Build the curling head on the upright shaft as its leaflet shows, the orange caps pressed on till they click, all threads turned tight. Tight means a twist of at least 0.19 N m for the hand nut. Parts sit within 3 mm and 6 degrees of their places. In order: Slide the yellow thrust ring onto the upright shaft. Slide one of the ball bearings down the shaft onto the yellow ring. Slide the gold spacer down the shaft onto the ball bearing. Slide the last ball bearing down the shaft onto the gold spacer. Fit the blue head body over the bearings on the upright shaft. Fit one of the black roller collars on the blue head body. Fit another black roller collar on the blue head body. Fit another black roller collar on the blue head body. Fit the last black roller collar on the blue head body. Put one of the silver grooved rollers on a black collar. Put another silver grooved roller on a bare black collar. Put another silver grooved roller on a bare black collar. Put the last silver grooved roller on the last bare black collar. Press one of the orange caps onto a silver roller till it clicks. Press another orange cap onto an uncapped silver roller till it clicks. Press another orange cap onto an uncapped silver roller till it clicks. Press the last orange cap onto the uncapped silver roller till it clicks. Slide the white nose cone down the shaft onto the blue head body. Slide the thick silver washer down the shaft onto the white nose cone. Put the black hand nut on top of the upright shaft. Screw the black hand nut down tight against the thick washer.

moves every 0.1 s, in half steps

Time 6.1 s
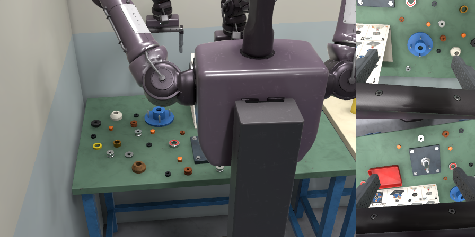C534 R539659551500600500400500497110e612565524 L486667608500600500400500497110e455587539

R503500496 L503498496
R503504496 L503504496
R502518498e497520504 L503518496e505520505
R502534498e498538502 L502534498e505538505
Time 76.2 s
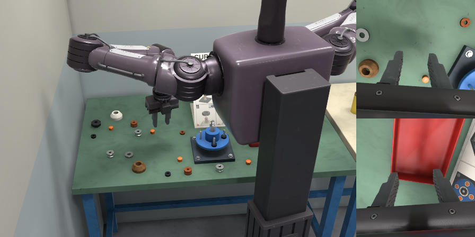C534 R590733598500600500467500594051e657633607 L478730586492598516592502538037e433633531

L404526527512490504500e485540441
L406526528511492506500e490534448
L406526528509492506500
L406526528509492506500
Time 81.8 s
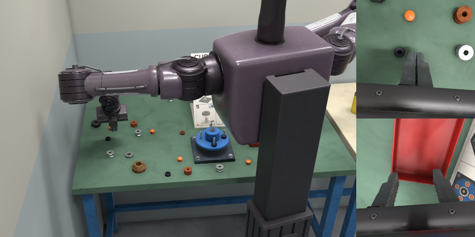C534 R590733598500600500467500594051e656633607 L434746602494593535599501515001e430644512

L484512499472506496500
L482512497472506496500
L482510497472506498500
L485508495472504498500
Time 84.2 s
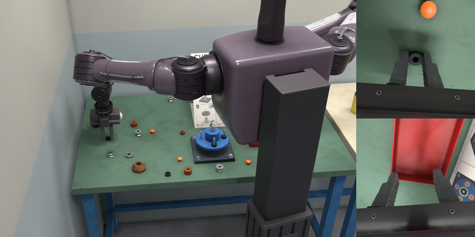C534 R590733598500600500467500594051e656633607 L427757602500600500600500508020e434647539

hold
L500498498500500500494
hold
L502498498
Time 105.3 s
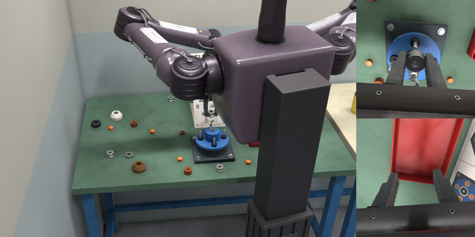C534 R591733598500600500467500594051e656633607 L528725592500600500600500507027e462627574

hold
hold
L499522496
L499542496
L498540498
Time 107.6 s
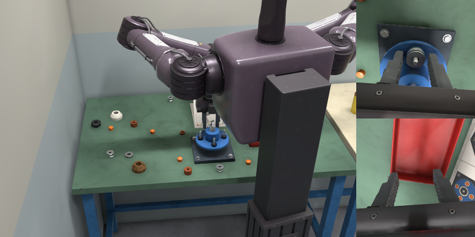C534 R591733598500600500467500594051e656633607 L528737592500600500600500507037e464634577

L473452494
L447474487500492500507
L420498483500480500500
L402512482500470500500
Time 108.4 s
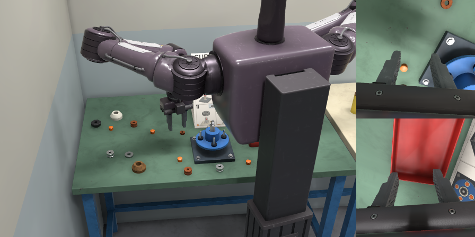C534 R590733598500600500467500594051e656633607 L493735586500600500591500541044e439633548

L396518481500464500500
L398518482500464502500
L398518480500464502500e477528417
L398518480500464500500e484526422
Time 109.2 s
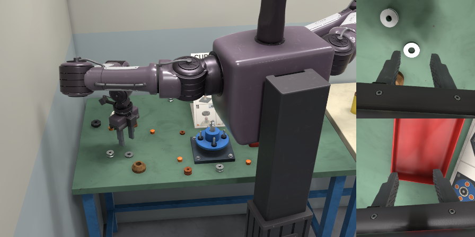C534 R590733598500600500467500594051e656633607 L446744578500600500555500583044e430641514

L421516485500474500500
L445516489500484500500
L473524494500494502500
L492522499
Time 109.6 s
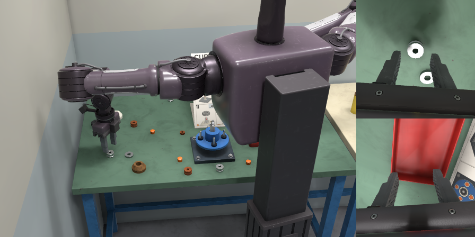C534 R590733598500600500467500594051e656633607 L433749576501600500544500590044e430643512

hold
hold
hold
hold
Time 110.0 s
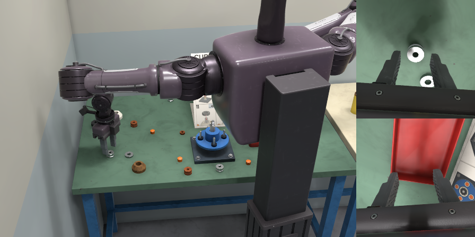C534 R590733598500600500467500594051e656633607 L433750576500600500544500590044e430643512

L500498498
L500500498
L502514498
L502528498
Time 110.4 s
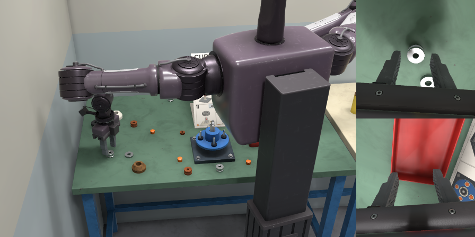C534 R590733598500600500467500594051e656633607 L432752576500600500544500590044e430643513

L502528498
L502520498502500500494
L502512498
L502504498
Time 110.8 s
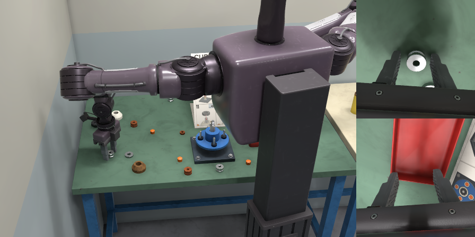C534 R590733598500600500467500594051e656633607 L432757576500600500544500590044e430644515

hold
L502498498500500500494
hold
L502498498500500500494
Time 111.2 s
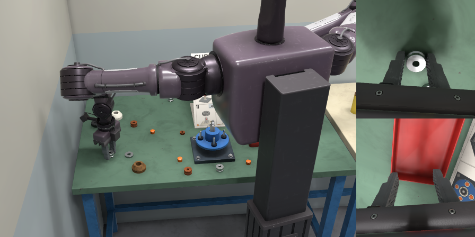C534 R590733598500600500467500594051e656633607 L432757576500600500544500590032e430644515

hold
L502498498500500500494
hold
L502498498500500500494
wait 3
L504498499
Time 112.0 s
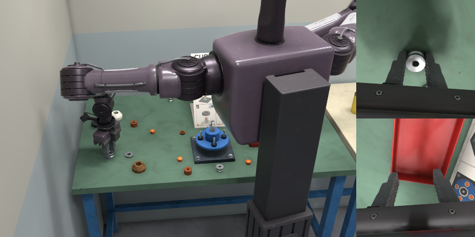C534 R590733598500600500467500594051e656633607 L432757576500600500544500590027e430644515

hold
hold
hold
L506478499
L516460501
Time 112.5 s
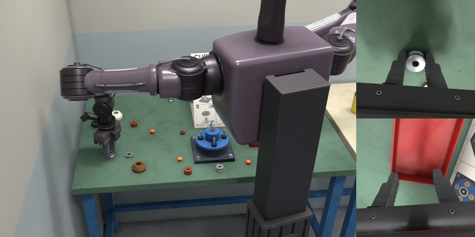C534 R590733598500600500467500594051e656633607 L433756576500600500544500590027e430644514

L540458500500496500500
L569464501500492500500
L588464504500490502500
L598464506500488500500
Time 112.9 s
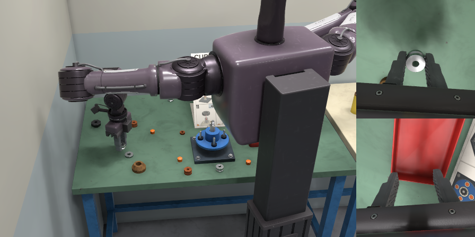C534 R590733598500600500467500594051e656633607 L447747577500600500539500592027e430643513

L600462506500488500500
L601462504498488500500
L601464502498488500500
L601464502500488500500
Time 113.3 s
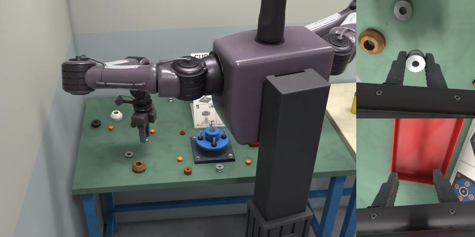C534 R590733598500600500467500594051e656633607 L466740578500600500531500595027e430642522

L601464504500488498500
L601464504500488498500e521484584
L603464504500488500500e531472598
L603462504500486500500e540460602
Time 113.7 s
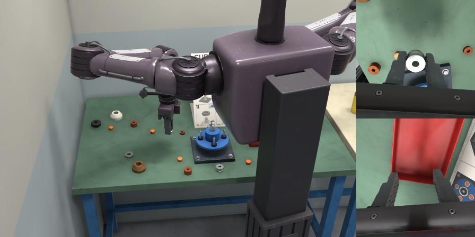C534 R590733598500600500467500594051e656633607 L491731579500600501521500598027e435638540

L601462504498486500500e555450602
L597464503498488500500e558454592
L583470501500490498500e561460573
L565478500500492498500e550464553
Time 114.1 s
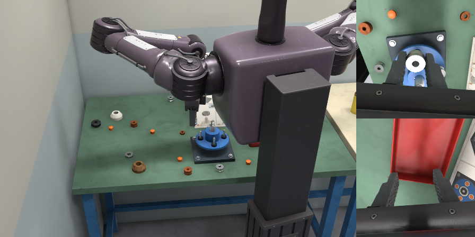C534 R591733598500600500467500594051e656633607 L512724580500600500512500599027e447628560

L538498500e533486534
L516512501
L502512498
hold
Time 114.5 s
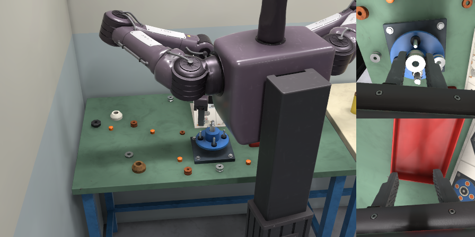C534 R591733598500600500467500594051e656633607 L518725581500600500510500599027e452627565

hold
hold
hold
L500498498
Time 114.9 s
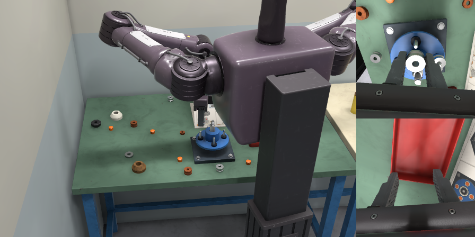C534 R591733598500600500467500594051e656633607 L518725581500600500511500599027e452627565

L498498498
hold
hold
hold
L498520498
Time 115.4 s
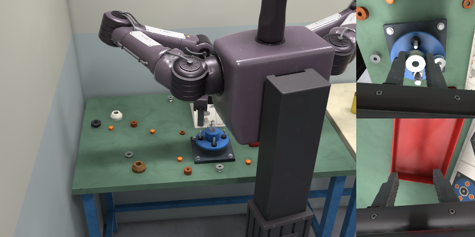C534 R591733598500600500467500594051e656633607 L518725581500600500511500599027e452627565

L496542497
L496540497
L496530497
L500526498
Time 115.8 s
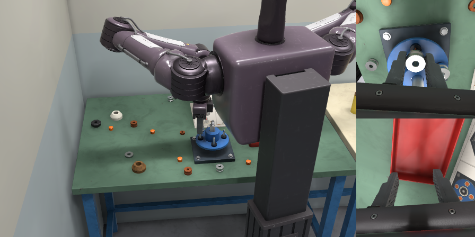C534 R591733598500600500467500594051e656633607 L517734581500600499511500599027e452632567

L500528498
L498530498
L500530498
L500518498
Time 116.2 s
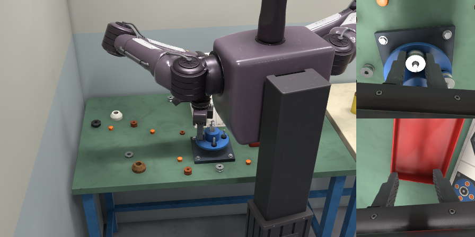C534 R591733598500600500467500594051e656633607 L517740581500600500510500599027e453637568

hold
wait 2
L500500498500500500510
hold
hold
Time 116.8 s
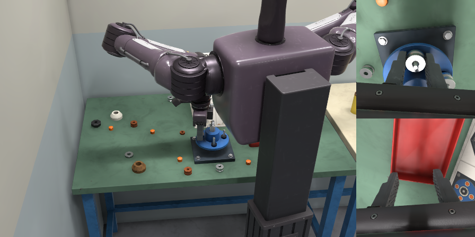C534 R591733598500600500467500594051e656633607 L517741581500600500511500599027e453637568

hold
hold
hold
R497500495500502500493 L498494498
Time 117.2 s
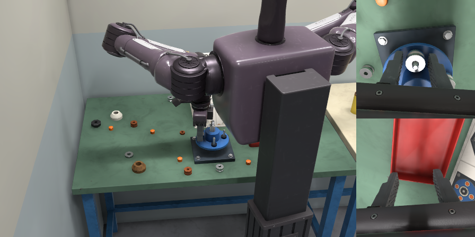C534 R591733598500600500467500594051e656633607 L517741581500600500511500599037e453637568

R484502485500510500500 L496474497
R470506475500520500500 L492456499e496466489
R457508463500528500500 L477462504502504500500e487468480
R448510457500534500500 L460476512504510503507
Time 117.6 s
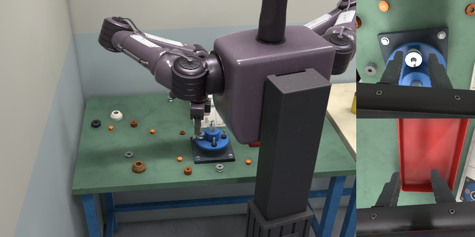C534 R583735592500600500484501599044e648633612 L514733582500600501513499599037e451632565

R444512455500536500500 L443492517505520505500
R444512455500536500500 L429502523507530505500
R444512455500536500500 L427506527507536505500
R446512455502538500500 L432506532509536506500
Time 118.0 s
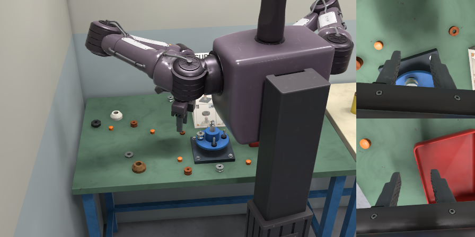C534 R571738583500600500512500599044e628638620 L498734588497600507536495593044e443630556

R448512455502538500500 L440508543509534508500
R448512455500536502500e416522505 L449508553509534508500e485516479
R448512455500536502500e415512502 L464508563509536508500
R448510457500538500500e410502496 L477510569509536508500
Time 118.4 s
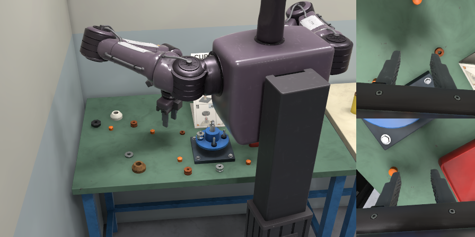C534 R559740573500600500540500592044e608643621 L488736601494599514560492580044e440632551

R448510457500538500500e415506488 L488508577511536506500
R448512455500536500500e423516486 L498508577509536506500
R449512453500536502500e423506477 L502508575509536508500
R450512456500536502500e426500472 L504508576509534508500
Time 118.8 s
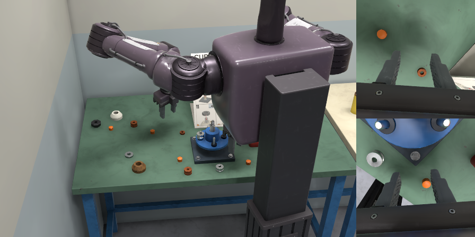C534 R546743563500600500564500577044e588645617 L487739618495597522580491560044e444632557

R450512458500536500500 L504508576509534506500
R450512456500536500500 L504506578511536506500
R456512460500530500500e459544475 L504508578511536506500e518524527
R463512468500522500500e475550480 L504508576509534508500e518528525
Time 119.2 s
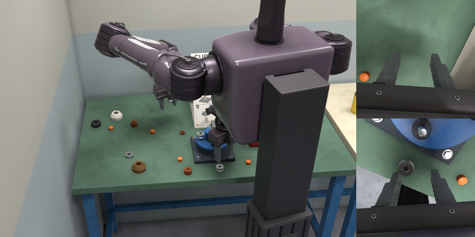C534 R535746554501600500581500559044e575651611 L487741636497595530593491535044e449635564

R477520480500512502500e486538486 L504508576509534508500e525520532
R491526491e493522491 L506506578509536506500e531512533
R501516496e499512496 L506508576509536506500
L504506576511534506500e533522532
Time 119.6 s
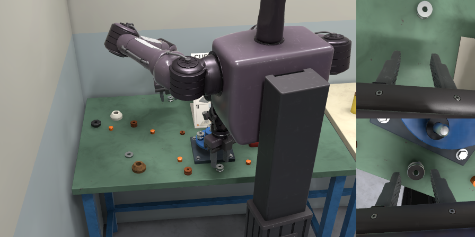C534 R533750553500600500583500556044e573657608 L487743651501593536599494511044e455638571

L502508573511534506500e530534527
L503508571509534506500
R500500498 L504508563507528505500
L504508553505520505500
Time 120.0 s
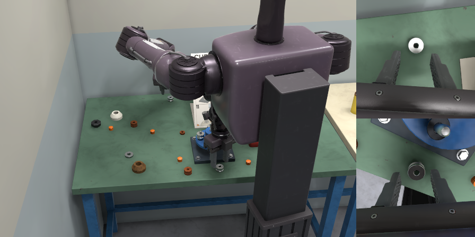C534 R533750553500600500583500556044e573657608 L488746669507591541599499484044e463644577

L505516533504512503500
L504522513
L502514502
L500504498
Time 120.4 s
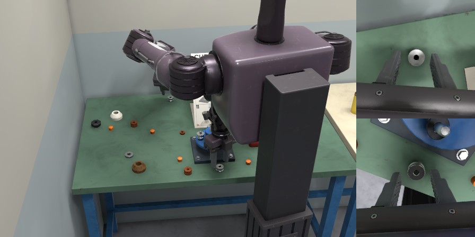C534 R533750552500600500583500556044e573657608 L488749673508591541598500481044e468648580

hold
hold
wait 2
R504498499 L505496497
R506500499
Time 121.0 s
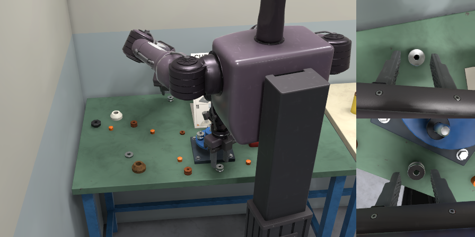C534 R533750553500600500583500556044e573657608 L488749673508591541598500481044e468648580

hold
L502498498
hold
hold
R500514498
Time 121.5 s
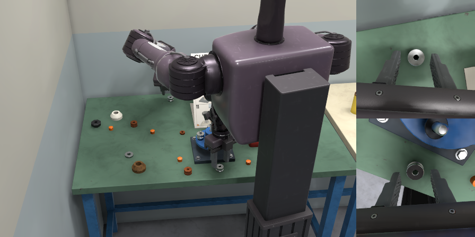C534 R533750553500600500583500556044e573657608 L488749673508591541598500481044e468648580

R500530498
R500530498
R500522498500500500494
R502514500
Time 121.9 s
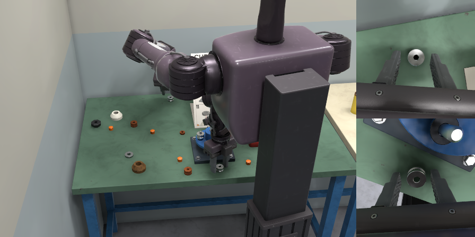C534 R533756552500600500583500556044e572660607 L488749673508591541598500481044e468648580

R504506499
hold
R502500498502500500494
R500498498502500500494
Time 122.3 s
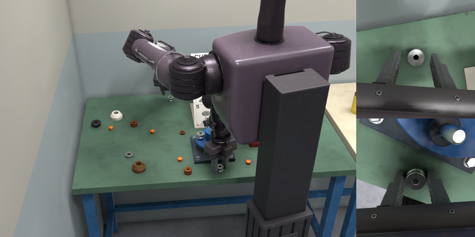C534 R533758552500600500583500556034e572660607 L488749673508591541598500481044e468648580

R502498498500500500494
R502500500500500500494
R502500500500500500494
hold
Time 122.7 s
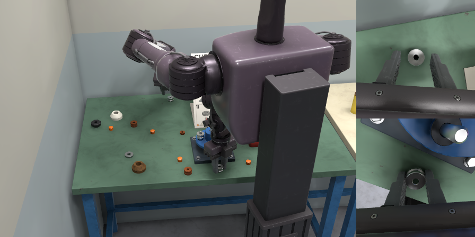C534 R533757552500600500583500556027e572660607 L488749673508591541598500481044e468648580

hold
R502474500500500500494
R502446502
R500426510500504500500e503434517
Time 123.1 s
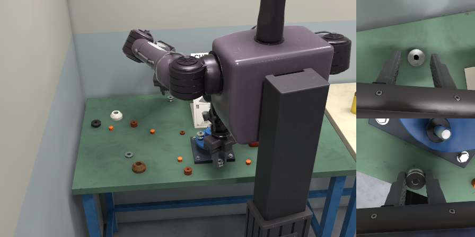C534 R533752553500600500583500556027e573657608 L488749673508591541598500481044e468648580

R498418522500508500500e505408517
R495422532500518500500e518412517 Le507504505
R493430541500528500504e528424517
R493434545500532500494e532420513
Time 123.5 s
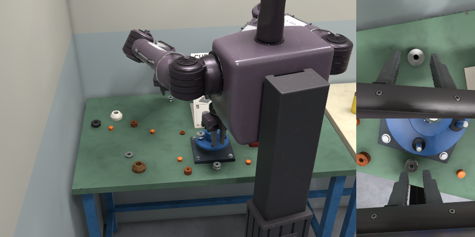C534 R531733562500600500591500541021e575639611 L488749673508591541598500481044e468648580

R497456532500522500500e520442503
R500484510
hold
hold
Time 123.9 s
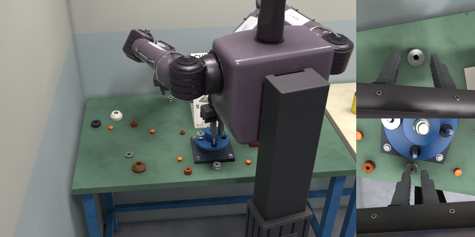C534 R531729564500600500594500535015e578631612 L488749673508591541598500481044e468648580

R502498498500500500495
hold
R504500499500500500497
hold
